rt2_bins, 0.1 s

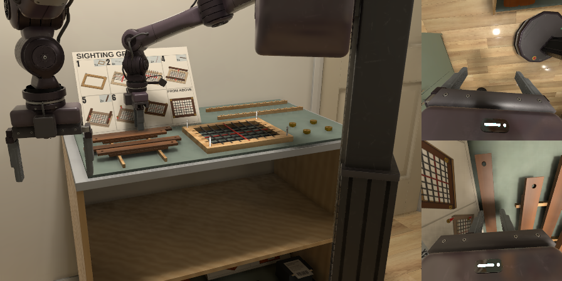R 601 -342 40, 1 0 -100, -61 79 -1, 36. L 450 329 161, 0 0 -100, -88 -47 0, 110. Base. Camera -15 939 463, 26 -91 -32, -96 -27 0

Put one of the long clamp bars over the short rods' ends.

0 127 129 128 128 128 128 172 128 128 128 128 128 128 0 128 128 128
